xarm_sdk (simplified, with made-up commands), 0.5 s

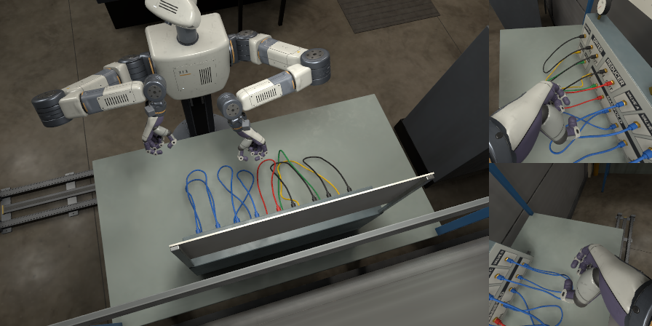R 434 -170 271, 59 39 -71, 7 -90 -44, 14, tips 17 26 106, 17 68 108, 6 43 74, -10 40 67, -22 39 60. L 533 99 233, 59 -32 -74, -6 -93 36, 15, tips 17 -26 106, 17 -68 108, 6 -43 74, -10 -40 65, -21 -39 59. Base. Camera 981 -84 1350, -37 13 -92, 28 96 2
right.set_servo_cartesian([434.3, -170.0, 271.0, -148.5, -33.6, -14.5])
right.set_gripper_position(127)
right.move_thumb(17.1, 26.1, 106.3)
right.move_index(17.1, 67.7, 108.2)
right.move_middle(6.3, 43.3, 74.3)
right.move_ring(-9.9, 40.1, 66.5)
right.move_little(-21.5, 38.9, 59.7)
left.set_servo_cartesian([533.4, 99.3, 232.9, 154.4, -34.5, 11.6])
left.set_gripper_position(130)
left.move_thumb(16.7, -25.9, 106.3)
left.move_index(17.1, -67.8, 107.8)
left.move_middle(6.1, -43.4, 74.1)
left.move_ring(-9.9, -40.1, 65.5)
left.move_little(-21.1, -38.9, 59.4)
base.move(0.0, 0.0, 0.0)

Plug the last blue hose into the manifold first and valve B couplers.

right.set_servo_cartesian([433.2, -169.4, 271.5, -148.5, -33.7, -14.5])
right.move_thumb(17.0, 25.6, 106.3)
right.move_index(17.0, 67.5, 108.1)
right.move_middle(6.3, 43.3, 75.0)
right.move_ring(-9.9, 40.1, 66.7)
right.move_little(-21.4, 39.2, 59.2)
left.set_servo_cartesian([441.9, 156.2, 266.6, 149.5, -34.0, 13.2])
left.move_thumb(17.3, -25.6, 107.1)
left.move_index(17.2, -68.1, 107.9)
left.move_middle(6.0, -43.5, 74.4)
left.move_ring(-10.4, -40.2, 65.4)
left.move_little(-20.8, -38.9, 59.4)
base.move(0.1, 0.1, 0.0)
